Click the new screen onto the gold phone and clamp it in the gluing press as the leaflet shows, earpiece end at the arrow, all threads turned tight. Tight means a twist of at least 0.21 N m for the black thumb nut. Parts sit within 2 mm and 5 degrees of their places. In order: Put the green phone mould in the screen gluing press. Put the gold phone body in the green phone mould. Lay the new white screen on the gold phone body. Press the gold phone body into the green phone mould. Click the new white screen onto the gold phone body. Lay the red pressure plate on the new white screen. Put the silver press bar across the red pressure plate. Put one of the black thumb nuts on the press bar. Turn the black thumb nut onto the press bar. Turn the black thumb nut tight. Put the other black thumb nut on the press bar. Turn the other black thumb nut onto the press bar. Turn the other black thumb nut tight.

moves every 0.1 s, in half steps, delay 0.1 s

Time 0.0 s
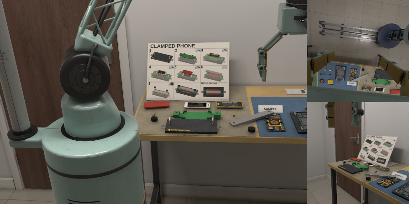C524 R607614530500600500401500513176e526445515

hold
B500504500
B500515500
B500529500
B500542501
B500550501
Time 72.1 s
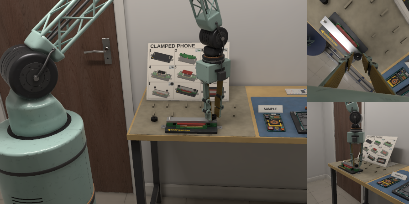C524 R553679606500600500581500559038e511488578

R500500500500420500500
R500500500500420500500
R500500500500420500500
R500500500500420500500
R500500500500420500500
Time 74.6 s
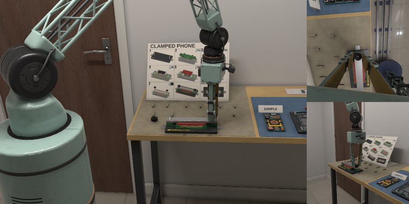C524 R553679606500600500474500403038e511488578

R500500500500420500500
R500500500500432500483
R500500500500464500500
R500500500500490500500
hold
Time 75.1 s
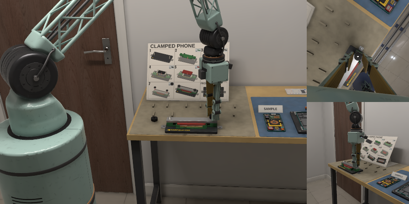C524 R553679606500600500528500404038e511488578

hold
hold
hold
hold
R500500500500514500500
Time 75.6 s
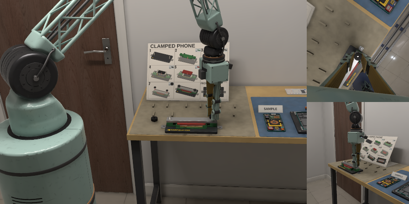C524 R553679605500600500528500404030e511488578

R500500500500544500500
R500500500500570500500
R500500500500580500500
R500500500500582500500
R500500500499582499500
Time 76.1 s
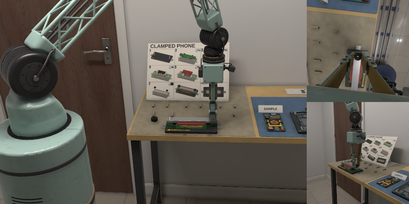C524 R553679605500600500475500403030e511488578

R500500500500582500500
R500500500500582500500
R500500500500582500500
R500500500500582500500
R500500500500582500500
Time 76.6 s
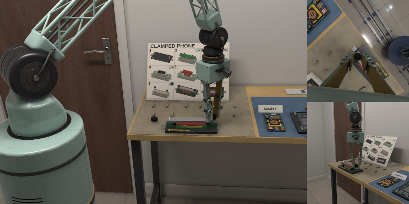C524 R553679606500600500414500448030e511488578

R500500500500582500500
R500500500500580500500
R500500500500580500500
R500500500500582500500
R500500500503582500500
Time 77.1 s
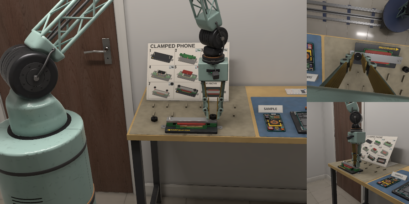C524 R553679606500600499403500523030e511488578

R500500500501582499500
R500500500500582500500
R500500500499582501500
R500500500500582500500
R500500500500580500500
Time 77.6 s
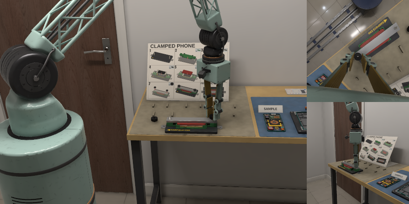C524 R553680606500600500447500585030e511488578

R500500500500580500500
R500500500500582500500
R500500500500582500500
R500500500500582500500
R500500500500582500500
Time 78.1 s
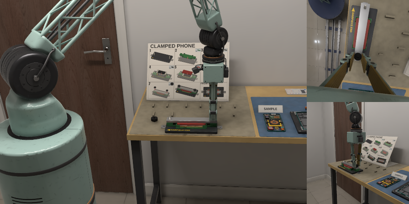C524 R553680605500600500521500598030e511488578

R500500500500582500500
R500500500500582500500
R500500500500580500500
R500500500500580500500
R500500500500582500500
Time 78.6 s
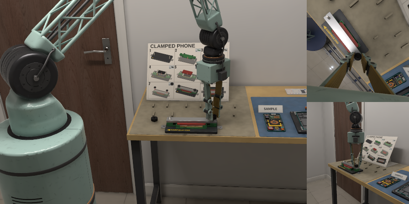C524 R553680605500600500583500556030e511488578

R500500500500582500500
R500500500501582499500
R500500500501582499500
R500500500500582500500
R500500500500580500500
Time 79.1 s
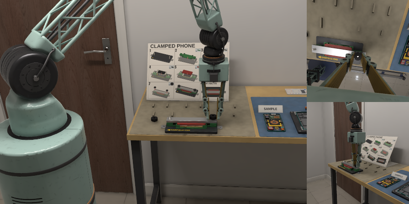C524 R553680605500600500598500481030e511488578

R500500500500578500500
R500500500500562500500
R500500500500542500510
R500500500500522500508
hold
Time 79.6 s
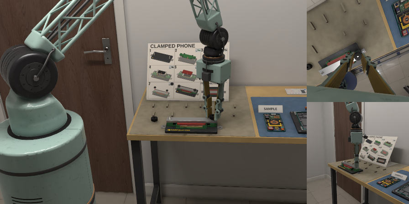C524 R553680605500600500573500431032e511488578

hold
hold
hold
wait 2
R500500500500466500500
R500500500500432500500
